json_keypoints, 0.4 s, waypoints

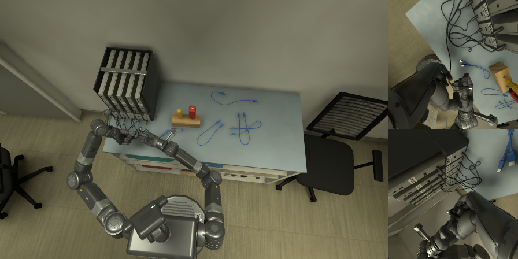R 544 240 218, 13 86 49, 41 40 -82, 0, tips 18 37 105, 19 57 107, 6 45 62, -10 43 56, -22 42 51. L 521 246 210, 11 -91 -39, 7 -39 92, 22, tips 18 -20 107, 17 -70 107, 6 -44 74, -10 -41 65, -22 -40 59. Base. Camera 157 -118 1354, 35 3 -93, 9 -100 1
{"right": {"points": [529.3, 136.5, 159.5, 540.3, 236.0, 226.4, 548.6, 244.0, 210.1], "thumb": [17.6, 37.3, 105.2], "index": [18.8, 56.9, 107.1], "middle": [6.2, 45.4, 62.4], "ring": [-10.1, 43.4, 55.9], "little": [-22.0, 42.0, 51.1]}, "left": {"points": [507.7, 355.8, 257.5, 522.6, 238.2, 229.4, 519.7, 254.4, 191.2], "thumb": [18.3, -20.1, 106.6], "index": [16.9, -69.9, 107.2], "middle": [6.3, -43.6, 74.1], "ring": [-10.2, -40.6, 65.4], "little": [-21.7, -39.5, 59.2]}, "base": [0.0, 0.0, 0.000]}

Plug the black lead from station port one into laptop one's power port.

{"right": {"points": [529.4, 136.3, 159.5, 540.5, 235.8, 226.4, 548.8, 243.8, 210.1], "thumb": [18.7, 46.6, 99.8], "index": [20.5, 47.3, 101.1], "middle": [6.2, 45.4, 62.3], "ring": [-10.2, 43.6, 55.6], "little": [-21.7, 42.0, 51.2]}, "left": {"points": [506.1, 368.4, 263.1, 520.8, 251.5, 233.5, 518.1, 266.4, 198.3], "thumb": [17.4, -23.5, 106.0], "index": [16.2, -70.6, 107.1], "middle": [6.3, -44.3, 74.8], "ring": [-10.3, -40.4, 65.6], "little": [-21.3, -39.6, 59.2]}}
